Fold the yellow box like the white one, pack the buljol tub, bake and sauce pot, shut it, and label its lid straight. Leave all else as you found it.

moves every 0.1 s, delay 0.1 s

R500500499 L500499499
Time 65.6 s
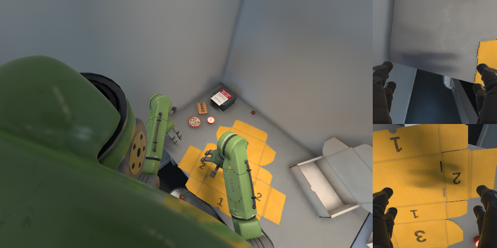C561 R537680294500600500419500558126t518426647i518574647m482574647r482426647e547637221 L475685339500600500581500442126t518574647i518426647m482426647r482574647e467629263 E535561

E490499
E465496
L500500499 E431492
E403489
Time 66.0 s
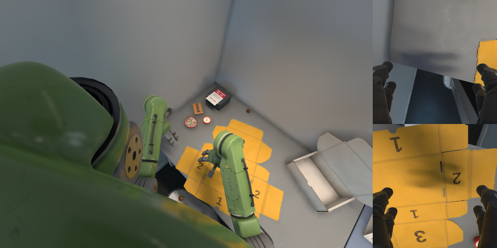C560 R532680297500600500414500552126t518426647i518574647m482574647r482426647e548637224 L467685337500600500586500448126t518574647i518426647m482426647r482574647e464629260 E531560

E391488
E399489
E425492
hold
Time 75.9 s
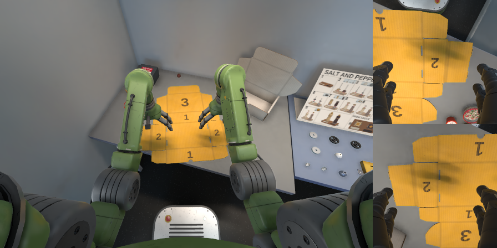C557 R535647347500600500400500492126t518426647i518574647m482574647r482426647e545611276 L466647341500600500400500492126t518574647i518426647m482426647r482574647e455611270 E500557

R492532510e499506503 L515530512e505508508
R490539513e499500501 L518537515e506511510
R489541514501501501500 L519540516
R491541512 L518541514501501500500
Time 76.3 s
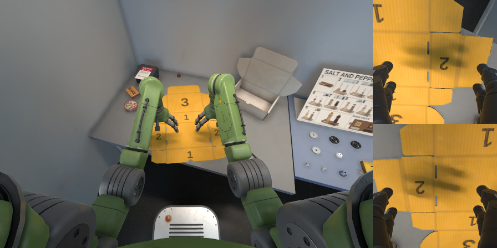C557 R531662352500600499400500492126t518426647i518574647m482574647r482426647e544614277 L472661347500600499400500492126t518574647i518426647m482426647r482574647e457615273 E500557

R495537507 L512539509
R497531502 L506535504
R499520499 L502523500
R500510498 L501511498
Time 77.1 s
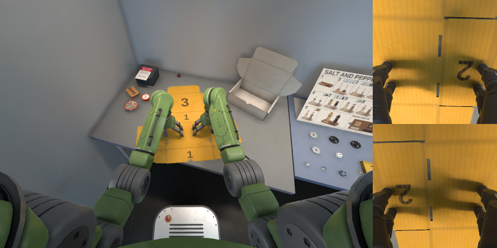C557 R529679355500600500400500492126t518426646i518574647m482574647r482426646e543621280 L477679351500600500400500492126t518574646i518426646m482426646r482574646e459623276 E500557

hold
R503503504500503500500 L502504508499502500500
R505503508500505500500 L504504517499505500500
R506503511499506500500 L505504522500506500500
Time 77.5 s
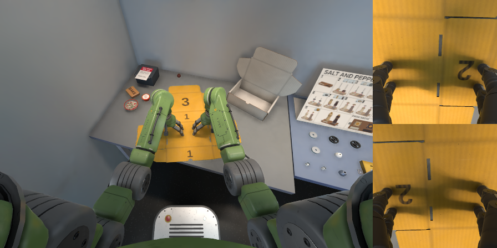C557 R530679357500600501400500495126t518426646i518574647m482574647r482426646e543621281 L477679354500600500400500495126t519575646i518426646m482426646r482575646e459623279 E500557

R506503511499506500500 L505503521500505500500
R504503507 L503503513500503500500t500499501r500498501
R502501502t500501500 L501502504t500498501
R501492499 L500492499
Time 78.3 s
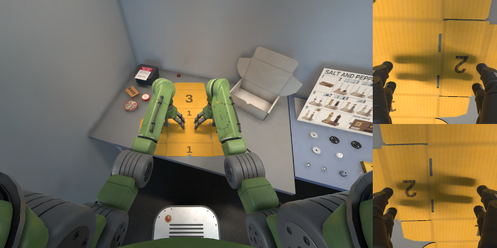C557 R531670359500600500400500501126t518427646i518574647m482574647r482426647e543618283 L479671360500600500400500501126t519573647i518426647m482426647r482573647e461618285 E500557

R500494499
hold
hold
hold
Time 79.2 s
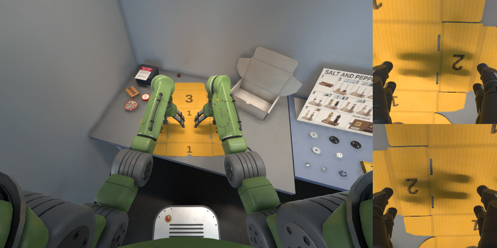C557 R531668360500600500400500501126t518427646i518574647m482574647r482426647e543616284 L479668360500600500400500501126t519574647i518426647m482426647r482575647e461616285 E500557

hold
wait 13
R501500501t500506500i500494500m500494500r500506500 L499500501t500494500i500506500m500506500r500494500
R503500503t500512500i500489500m500489500r500511500 L497500503t500488500i500511500m500511500r500488500
R504500506500500501500t500512500i500488500m500488500r500512500 L496500506500500499500t500489499i500512500m500512500
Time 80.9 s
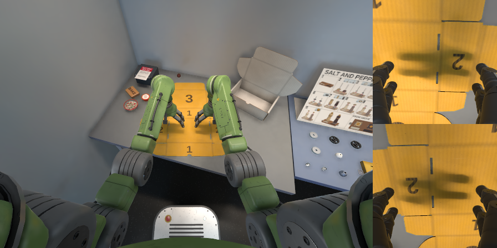C557 R532668360500600500400500501124t518430647i518570647m482570647r482430647e543616284 L478668361500600500400500501125t519571647i518430647m482430647r482571647e461616286 E500557

R505500507t500509500i500489500m500489500r500511500 L495500507t500491499i500511500m500511500r500490499
R506500507501500501500t500506500i500489500m500489500r500511500 L494500508500500499500t500494500i500511500m500511500r500490500
R506500507t500504500i500489500m500489500r500511500 L494501507500500499500t500495500i500511500m500511500r500489500
R506500507500500501500t500504500i500489500m500489500r500511500 L494499507t500495500i500511500m500511500r500489500
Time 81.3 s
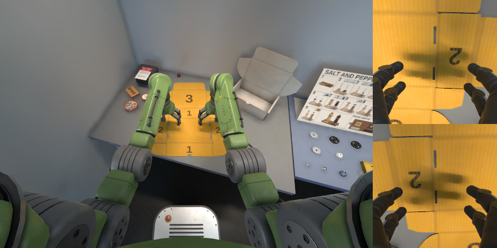C557 R534669363498600500400498501097t518443647i518556647m482556647r482444647e544616287 L476669364502600499400502501098t519559647i518444647m482444647r482557647e460615288 E500557

R505500507500500502500t500506500i500489498m500489498r500511498 L494500507501500499500t500494500i500511498m500511498r500489500
R506501507t500508500i500489494m500489494r500511494 L495500508t500492500i500511494m500511494r500489496
R506500507t500509500i500488488m500488488r500512488 L494501507500500499500t500491499i500512488m500512488r500489490
R506500507500500501500t500509498i500487486m500487486r500513486 L494500507500500499500t500491498i500513486m500513486r500488485
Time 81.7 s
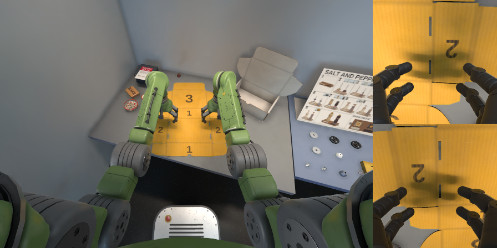C557 R537669367496600500400496501075t518450647i518541643m482541643r482459643e545615290 L474669368503600500400503501075t519550647i518459643m482459643r482542645e459614291 E500557

R505501507t500509494i500490490m500490490r500510490 L494500507500500499500t500491495i500510490m500510490r500489488
R505500508501500501500t500509491i500496495m500496495r500503495 L495500507500500499500t500491492i500503495m500503495r500496494
R506500507t500509488i500498498m500498498r500502498 L494500507500500499500t500491488i500502498m500502498r500497497
R506500507500500501500t500511492i500496499m500496499r500504499 L494500507501500499500t500489491i500502499m500502499r500501500
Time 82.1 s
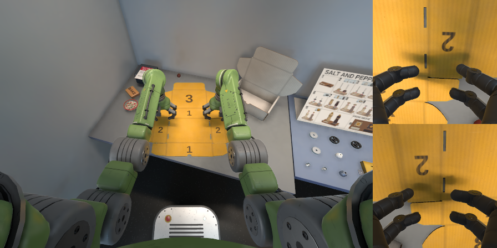C557 R539669371495600500400495501051t518462640i518530631m482530631r482470631e547614293 L471670371505600499400505501052t519538640i518470631m482470631r482531632e458613295 E500557

R506500507500500501500t500512499i500487495m500487495r500513495 L494500507501500499500t500491499i500510497m500510497r500493497
R505500507t500498500i500501500m500501500r500501500 L495500507500500499500t500504504i500501500m500501500r500499499
R505500507500500501500t500500496i500503501m500503501r500497501 L495500507500500499500t500503500r500499500
R506500507t500502495i500504502m500504502r500496502 L494500507t500500494
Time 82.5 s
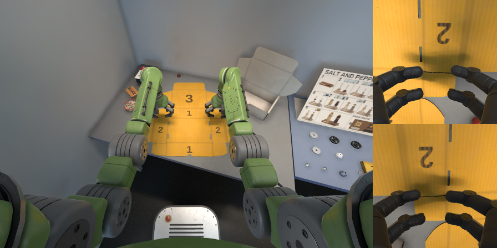C557 R541670374494600500400494501038t518470635i518524629m482524629r482476629e548612296 L469670375506600500400506501042t519533637i518475630m482475630r482528630e457612298 E500557

R506500507501500501500t500502497i500503501m500503501r500496501 L494500508500500499500t500495494
R505500507501500502500t500500499r500498500 L494500507500500498500t500495497i500508497m500508497r500491497
R506500507 L494500507t500501499i500499500m500499500r500501500
R506499507 L494500507t500500499r500502500
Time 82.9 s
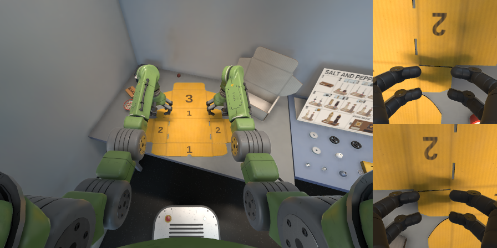C557 R544670378491600500400491501041t518472631i518529631m482529631r482471630e549611300 L467670379508600499400508501037t519529631i518475629m482475629r482525630e456610301 E500557

R506500507500500501500 L494500507501500499500
R506501507 L494501507t500499500
R505500507501500501500 L495500507500500499500
R505499506 L495500506500500499500
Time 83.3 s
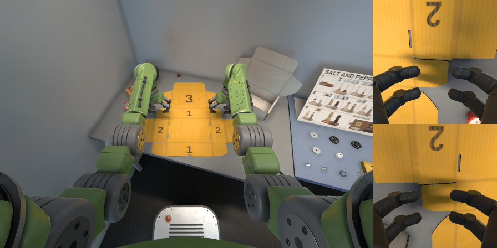C557 R546671381490600500400490501042t518471630i518529631m482529631r482471630e551608303 L464671382509600500400509501042t519529630i518471630m482471630r482529630e454608304 E500557

R504500504 L496500504
R502499502500500501500 L497499502
hold
hold
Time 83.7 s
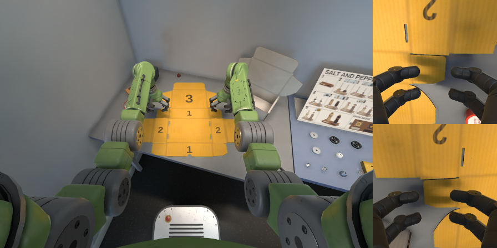C557 R548671383489599500401489501042t518471630i518529631m482529631r482471630e552607305 L463671384510599500401510501042t519529631i518471630m482471630r482529630e453606307 E500557

hold
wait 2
L501499498
hold
hold
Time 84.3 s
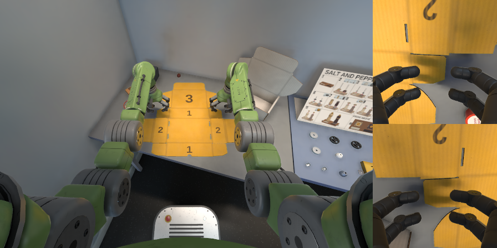C557 R548671383489599500401489501042t518471630i518529631m482529631r482471630e552607306 L463671384510599500401510501042t519529631i518471630m482471630r482529630e454607307 E500557

hold
R500516499 L500516499
R501531499 L499531499
R500528499 L499527499
R500514499 L499513500
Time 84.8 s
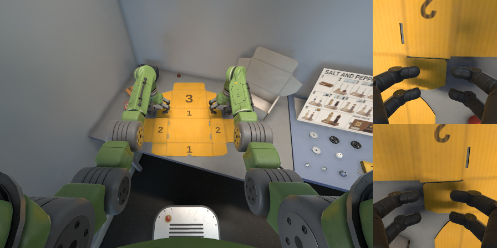C557 R548678384489599500401489501042t518471630i518529631m482529631r482471630e552609307 L463678384510599499401510501042t519529631i518471630m482471630r482529630e454608308 E500557

R500507498 L500507498
R500504498 L500504497
L500503498
R500502498
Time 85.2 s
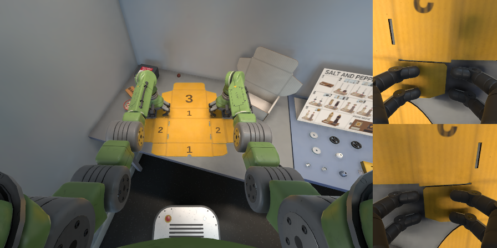C557 R548682384489599500401489501041t518472630i518529631m482529631r482471630e552610307 L463682385510599500401510501041t519529630i518471630m482471630r482529630e454609308 E500557

Rt500499501
Rr500499501 Lr500501501
R499502498
R498502498 L502501498
R496501498 L504501498
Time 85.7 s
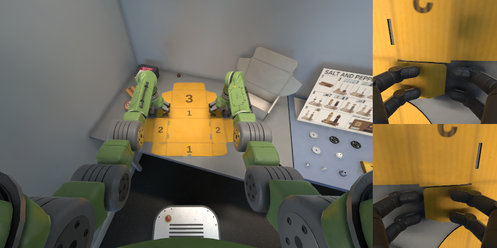C557 R548682384489599500401489501041t518472630i518529631m482529631r482471630e552610307 L463682385510600500400510501041t519528630i518471630m482471630r482528630e454609309 E500557

R493501498t500499501r500499501 L507501498t500501501r500501501
R492501498t500499501r500499501 L508501498r500501501
R494498498 L506498498t499501501r500501501
R496494498t500500501r500500501 L504494498t499500501r500500501
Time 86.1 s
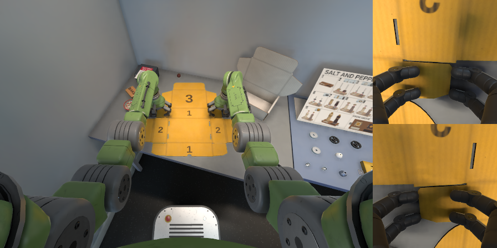C557 R546682384490599500401490501043t518470631i518529631m482529631r482470630e551610307 L465682385510600500400510501042t519530630i518471630m482471630r482530630e455609308 E500557

R496490498 L504490498r500499501
R496486498t500503499i500495498m500495498r500506498 L504486498t500498499i500505499m500505499r500495498
R494482498500500500500t500504498i500494498m500494498r500507497 L506482498t501496498i500506498m500506498r500493497
R491480498t500505498i500494498m500494498r500508497 L510479498r500492497
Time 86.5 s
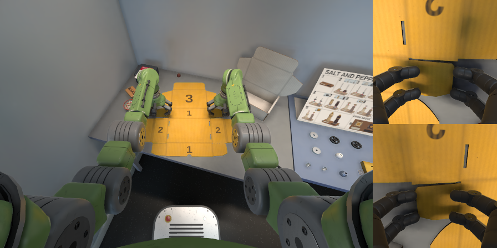C557 R545679383489599500401489501044t518468632i518528630m482528630r482469632e551609306 L466679384510600500400510501044t518532632i518472630m482472630r482531632e455608307 E500557

R486480498t500505497i500495499m500495499r500509497 L514480498500500499500t500495497i500505498m500505498r500491497
R483482498t500504498i500498500m500498500r500507498 L516483498t500496498i500502500m500502500r500493498
R481486498t500503499 L519487499
R480490498 L521490499t500498500i500499501m500499501r500495500
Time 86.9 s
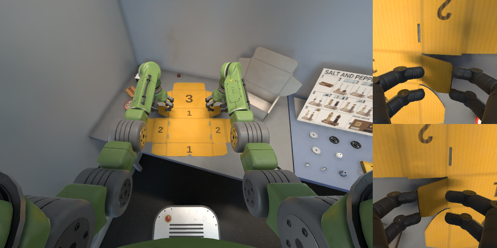C557 R541670384490599501401490501035t518470630i518522629m482522629r482472629e549607306 L469670385510600500400510501036t518530630i518478628m482478628r482529629e457606307 E500557

R479493498r500504500 L522492499
R482497498t500503500i500502500m500502500 L519496498t500497501i500498501m500498501
R493501498t500501501i500503501m500503501r500502501 L508501498t500498501i500497501m500497501r500498501
R507504498i500504501m500504501r500500502e504499501 L493505498t500500502i500497501m500497501r500500502
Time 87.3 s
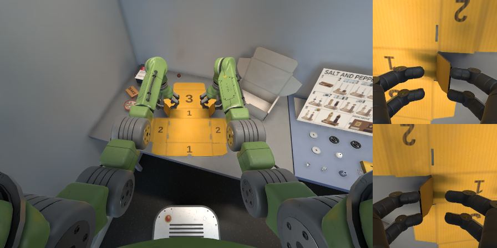C557 R533665385490599501401490501033t518473628i518522629m482522629r482474628e545606307 L477665385510600501400510501033t518527629i518477629m482477629r482526628e460603308 E500557

R526508498500500503500t500498502r500498502e514499500 L474509499499500497500t500502502i500497501m500497501r500502502e486509500
R538513498500500505500i500503501m500503501 L462514499500500495500e478512500
R531526498500500507500t500498501i500503501m500503501r500498501 L469527499500500493500i500498500m500498500
R517535498500500508500i500503501m500503501r500497501 L483535498500500492500t500502500i500497500m500497500r500503500
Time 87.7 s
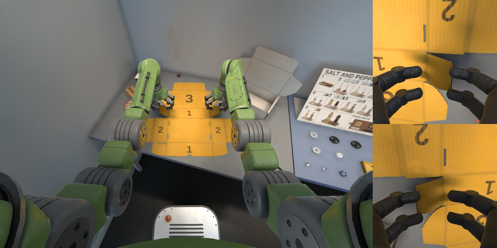C557 R543668384486599500401486501037t518473630i518526630m482526630r482474630e550606306 L468669384513599500401513501037t518527630i518474630m482474630r482526630e455606307 E500557

R506526498 L493526497500500495500
R502508499t500499500
R500500498501500500500
L500499498
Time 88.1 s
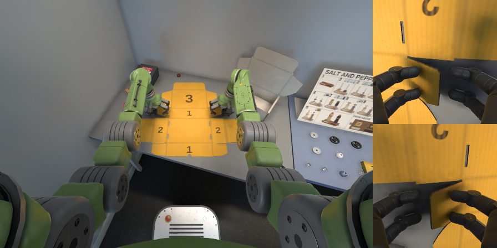C557 R547679383479598500402479501041t518472630i518528631m482529631r482471631e554608306 L464679384521598499402521501041t518529630i518472630m482471630r482529630e451609307 E500557

hold
hold
R493502499 L507503499
R486503499 L514503498
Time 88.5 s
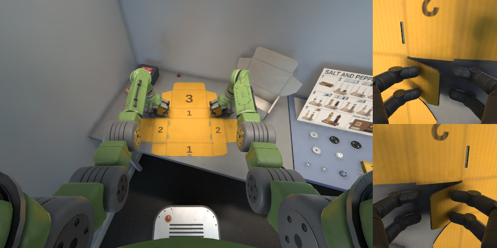C557 R547679384479598501402479501041t518471630i518529631m482529631r482471631e554609306 L464679384521598500402521501042t518529630i518471630m482471630r482529630e451609307 E500557

R483491499 L517490498
R482477498 L518477499
R478478498 L522478498
R474487498 L525487498
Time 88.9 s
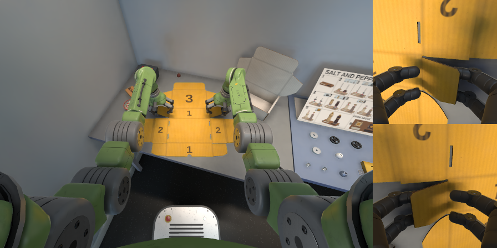C557 R540675383479598501402479501042t518471630i518529631m482529631r482471631e551609305 L471675384520598500402520501042t518529630i518471630m482471630r482529630e454608307 E500557

R474497499 L526497498
R477503500 L524503499
R480507499 L520507499
R482509499 L517509499t500499501r500499501
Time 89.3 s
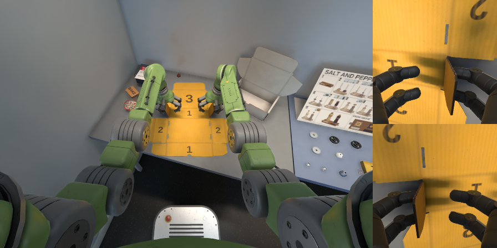C557 R530673384479598501402479501042t518471630i518529631m482529631r482471631e547608306 L481673384520598500402520501042t518529630i518471630m482471630r482529630e459606308 E500557

R485510499r500501500 L514510498
R488510498 L512510498
R491510498 L509510498
R494510499 L506510499
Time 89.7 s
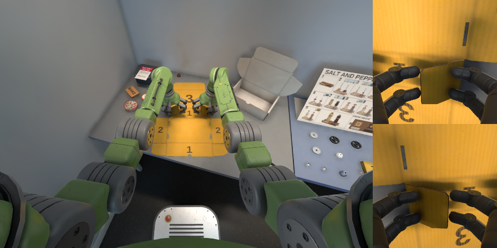C557 R523677384479598500402479501042t518471630i518529631m482529631r482471631e544609307 L488677384520598499402520501042t518529631i518471630m482471630r482529631e462606308 E500557

R497506499
hold
L500501498
R500500498
Lt500501500
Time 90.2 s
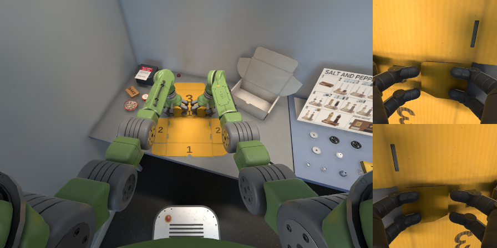C557 R521680384479598501402479501042t518471630i518529631m482529631r482471630e543609307 L489680384520598500402520501042t518528631i518471630m482471630r482529630e463606309 E500557

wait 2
R500498499 L500499498
R501488499500500499500r500499501 L499489498500500501500r500501500
R501475499500500498500 L498475499500500502500
R502462498500500496500 L498461499500500503500r500501500
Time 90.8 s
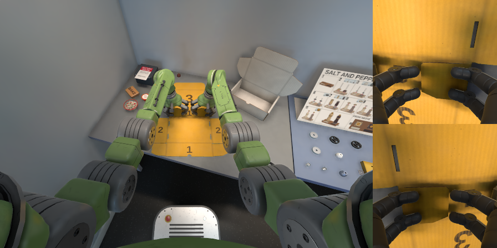C557 R522678384480598500402480501042t518471630i518529631m482529631r482471631e543609306 L489678384520598500402520501042t518529631i518471630m482471630r482529631e463606308 E500557

R505456497500500495500 L495456496500500504500
R517466491500500496500 L482466490500500504500
R531480485499500497500r500500499 L468481485500500503500r500499500
R541493481499500498500 L459493482499500502500e483512486
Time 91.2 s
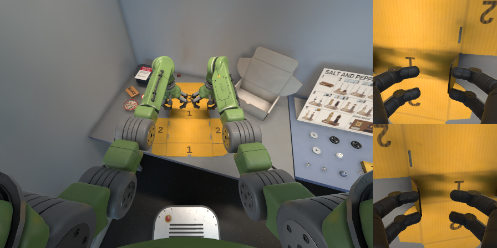C557 R525662382486599501401486501042t518471630i518529631m482529631r482471631e543606305 L485663383515599500401515501042t518529631i518471630m482471630r482530631e463603306 E500557

R544499480 L455499481499500502500
R544503479499500498500 L454502479
R543504478 L456504479500500502500
R541509477500500498500 L459509478
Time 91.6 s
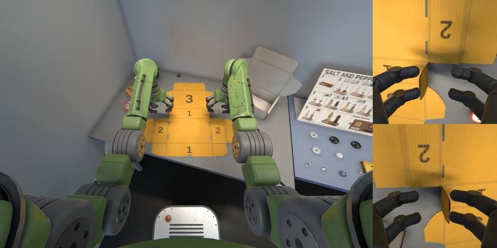C557 R543661374488599501401488501042t518471630i518529631m482529631r482471630e550609297 L467662375512599500401512501043t518529631i518471630m482471630r482529631e454609298 E500557

R538515476500500498500 L462515476499500502500
R533522474499500498500e510511479 L466522474499500503500
R529527474499500497500e507513479 L470527474
R524526477e505513481 L476526477500500502500
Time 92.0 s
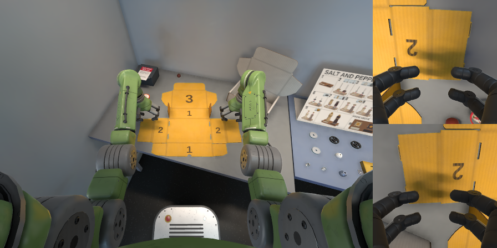C557 R560668364490599500401490502042t518471630i518529631m482529631r482471630e556615288 L450668365509600500400509501043t518529631i518471630m482471630r482529631e449616289 E500557

R518521481500500498500 L481521481500500502500
R510511489 L489511489
R503504496
L500500500
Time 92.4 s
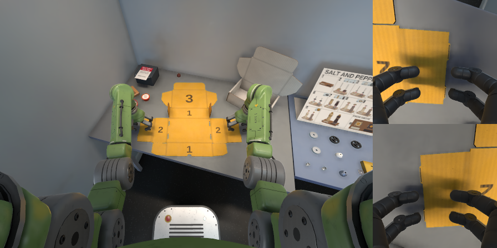C557 R568676357492600500400492502042t518471630i518529631m482529631r482471630e558619281 L442676358508600500400508501043t518529631i518471630m482471630r482529631e446622282 E500557

hold
hold
R500499499
R500503498 L500504498
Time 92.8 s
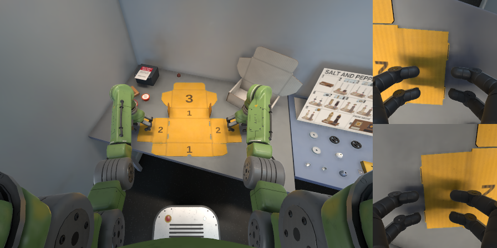C557 R568677357493600500400493502042t518471630i518529631m482529631r482471630e557619280 L442677358507600500400507501043t518529631i518471630m482471630r482529631e446622281 E500557

R499512498500500501500 L501512499
R498515498500500502500 L502515499500500498500
R498511499500500503500 L502511499500500497500
R496506499 L504506499
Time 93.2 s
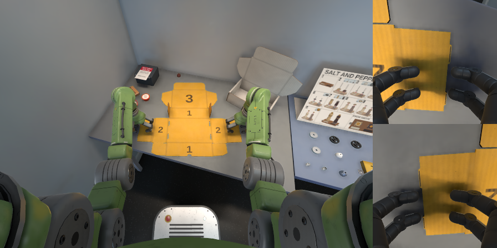C557 R568681356491600500400491502042t518471630i518529631m482529631r482471630e558620281 L442681358508600500400508501043t518529631i518471630m482471630r482529631e446623282 E500557

R494502499 L507502499
R493499499r500500501 L507500498500500499500
R495496499 L505497499t500499500
R496492499 L504492499t500498500r500499500
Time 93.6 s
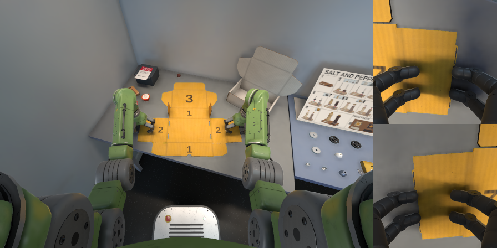C557 R566682357490600500401490502044t518469631i518529631m482529631r482470630e557621281 L444682358510600500400510501044t518531631i518471630m482471630r482530631e447623282 E500557

R496486499t500504500 L504486499t500497499r500498500
R494483498t500505499r500503500 L506483499t500496499
R491482498 L508482498t500495498r500497499
R488482499t500507498r500505499 L511482499t500494498r500496499
